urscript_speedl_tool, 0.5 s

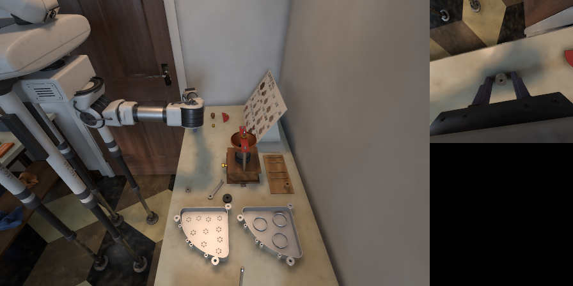R -157 772 1003, 0 100 -1, 2 1 100, 41. Base. Camera 786, -3 67 74, 100 5 0

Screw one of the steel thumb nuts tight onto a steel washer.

speedl(in_tool([0.000, 0.000, -0.001, 0.00, 0.00, 0.01]), a=5)
rq_move(252)
set_base([0.000, 0.000, 0.000])
